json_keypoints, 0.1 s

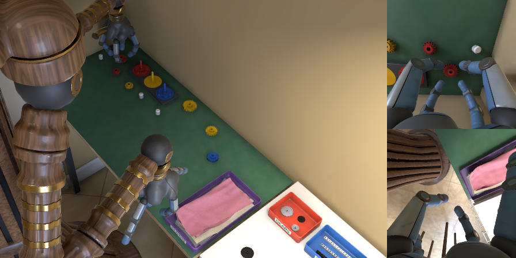R 299 -212 974, -1 5 -100, 54 -84 -5, 28, tips 0 -24 179, 146 0 157, 0 24 179, -146 0 158. L 471 664 818, 0 -1 -100, -88 48 0, 60, tips 0 39 179, 40 0 179, 0 -40 179, -39 0 178. Base. Camera 21 -1018 2297, 29 59 -75, 91 -41 3
{"right": {"points": [300.5, -217.8, 1094.1, 286.0, -191.9, 975.4, 311.9, -232.3, 973.2], "thumb": [0.0, -24.0, 178.6], "index": [146.1, -0.1, 157.4], "middle": [0.3, 23.6, 179.0], "ring": [-145.8, 0.0, 157.6]}, "left": {"points": [471.5, 665.3, 938.0, 436.4, 682.9, 817.8, 506.3, 645.1, 818.2], "thumb": [0.0, 39.4, 179.0], "index": [39.8, -0.1, 178.7], "middle": [-0.3, -39.7, 178.6], "ring": [-39.4, 0.0, 178.4]}, "base": [0.0, 0.0, 0.000]}

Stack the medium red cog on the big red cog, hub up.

{"right": {"points": [300.4, -218.3, 1094.1, 285.9, -192.3, 975.4, 311.8, -232.6, 973.0], "thumb": [0.0, -24.1, 179.0], "index": [145.8, -0.1, 157.6], "middle": [0.3, 23.9, 179.2], "ring": [-145.7, 0.0, 157.4]}, "left": {"points": [471.1, 664.4, 928.0, 436.6, 682.5, 807.8, 506.0, 645.0, 808.2], "thumb": [0.0, 38.9, 178.4], "index": [39.5, -0.1, 178.6], "middle": [-0.3, -39.2, 178.4], "ring": [-38.9, 0.0, 178.2]}}
